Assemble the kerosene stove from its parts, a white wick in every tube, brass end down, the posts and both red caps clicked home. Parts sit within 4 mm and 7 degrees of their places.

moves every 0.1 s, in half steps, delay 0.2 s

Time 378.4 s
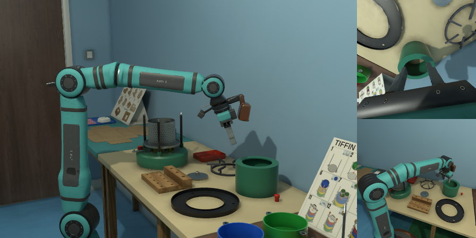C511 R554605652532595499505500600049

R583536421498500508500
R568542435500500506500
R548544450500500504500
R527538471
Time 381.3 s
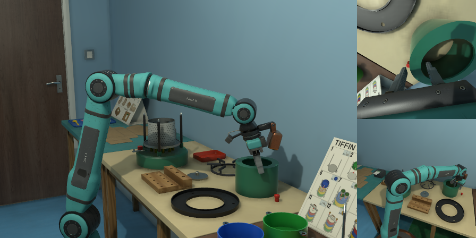C511 R574626632526597499504500600049

R498496500500500500475
hold
hold
R496488500
R496474500
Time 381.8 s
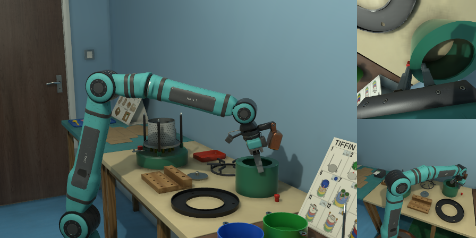C511 R574626632526597499504500600025

R492448504500498500500
R486418512
R473396527502496500500
R457386545502496500500
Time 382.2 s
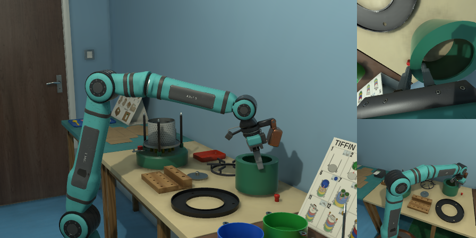C511 R574622633525597499503500600025

R441392561502494500500
R431402573500492500500
R425414581500490500500
R420424586500490500500
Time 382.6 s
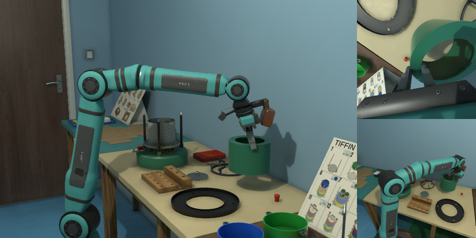C511 R567604640525597500500500600025

R416432590502490500500
R413438593502490500500
R411440594502488500500
R410442594502488500500
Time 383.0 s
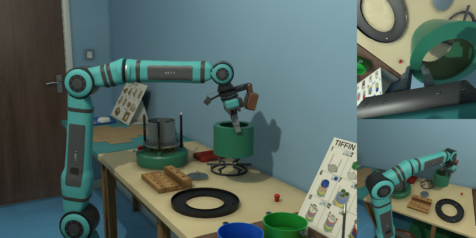C511 R554592655525597501494501600025

R410444595502488500500
R410444595502490500500
R412444594502490500500
R411444595502490500500
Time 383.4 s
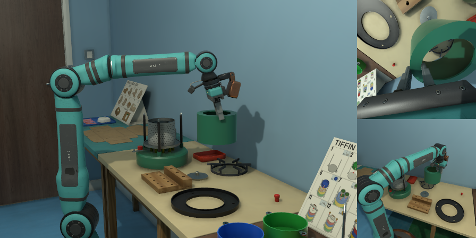C511 R539583671525597502488501599025

R411446594502488500500
R409446595502488500500
R412446596502488500500
R411444596504490501500
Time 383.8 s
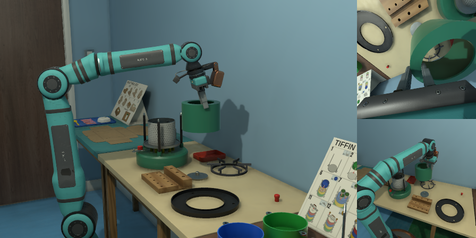C511 R524574687525597504481501598025

R411444597504488501500
R410444596502488500500
R410448597502488500500
R410452596502490501500
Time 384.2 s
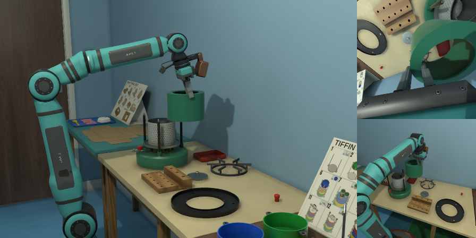C511 R510565703525597506475501597025

R411464597502488501500
R413478595502488501500
R422500584502490501500
R440524564504492501500
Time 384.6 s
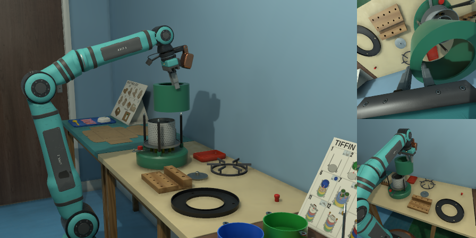C511 R495558719525597507469501595025

R461540543
R479540522
R490528509
R495514502
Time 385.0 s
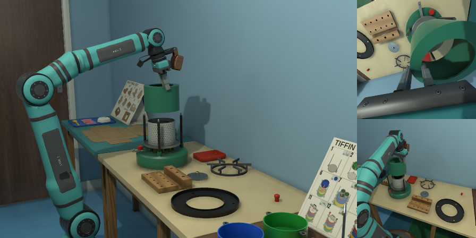C511 R485562730524597509464501593025

hold
hold
hold
hold
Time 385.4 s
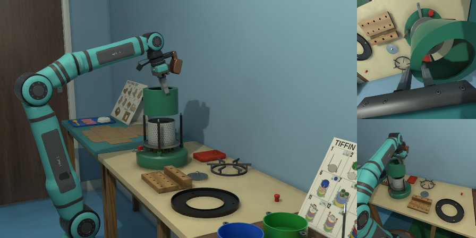C511 R485565730524597509464500593025

hold
R501496498
hold
R499498497
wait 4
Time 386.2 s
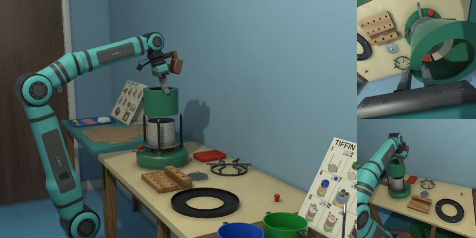C511 R485565730524597509464500593025

R499510497
R497524497503500499500
R497540497
R496548499
R498554499
